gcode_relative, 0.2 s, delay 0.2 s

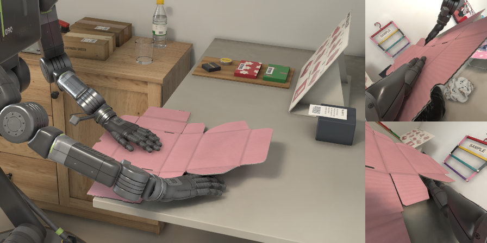R 649 -171 797, 27 29 -92, 64 66 40, 29, tips 55 104 74, 27 143 97, 5 153 102, -17 144 98, -40 123 85. L 412 21 785, 41 -15 -90, -85 29 -44, 31, tips 56 -104 74, 27 -145 95, 4 -155 100, -17 -146 95, -40 -123 84. Base. Camera 963 -1357 1680, -25 85 -46, 95 29 4

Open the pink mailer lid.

T1 G91 G1 X4.1 Y2.0 Z23.9 A-0.7 B0.4 C3.1 S28.1
T2 G91 G1 X-0.3 Y-0.1 Z-0.2 A0.0 B0.0 C0.0 S28.8
T2 M100 (index) -0.1 1.1 0.5
T2 M100 (middle) -0.1 -0.9 -1.0
T2 M100 (little) -0.1 0.8 1.2
